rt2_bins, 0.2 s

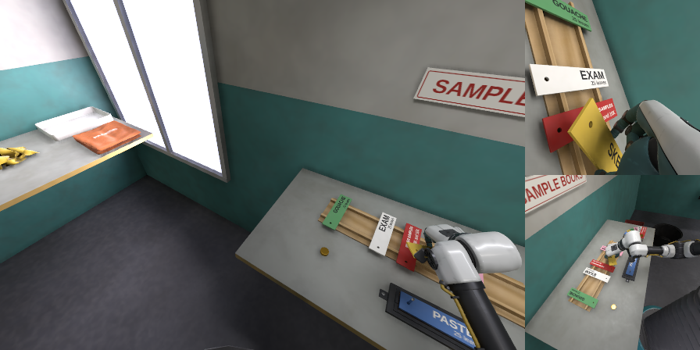R 466 -448 92, 4 -35 -94, 100 7 2, 30, tips 15 15 124, 15 74 125, 6 45 63, -10 43 56, -22 42 51. Base. Camera 80 7 662, 76 11 -64, 14 -99 0

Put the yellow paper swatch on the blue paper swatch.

0 100 137 128 116 128 102 217 128 128 128 128 128 128 128 128 128 128 128 128 128 128 128 128 128 128
